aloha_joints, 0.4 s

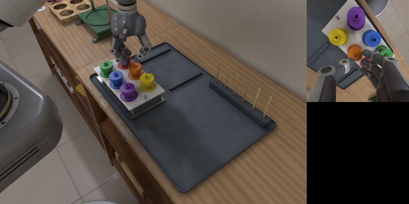R joints 23 61 50 106 -77 54 -73, 561 153 137, -2 4 -100, -49 87 5, 20, tips 0 -22 175, 30 21 178, 0 21 178, -30 21 178. Torso joints 936. Camera 50 -412 690, 50 47 -73, 63 -77 -6
[0.401, 1.071, 0.875, 1.844, -1.338, 0.947, -1.275, 0.13, 0.000, -0.022, 0.175, 0.030, 0.021, 0.178, 0.000, 0.021, 0.178, -0.030, 0.021, 0.178, 0.936]

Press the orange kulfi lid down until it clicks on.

[0.422, 1.067, 0.865, 1.862, -1.340, 0.932, -1.280, 0.14, 0.000, -0.024, 0.176, 0.030, 0.022, 0.178, 0.000, 0.021, 0.178, -0.030, 0.021, 0.178, 0.936]
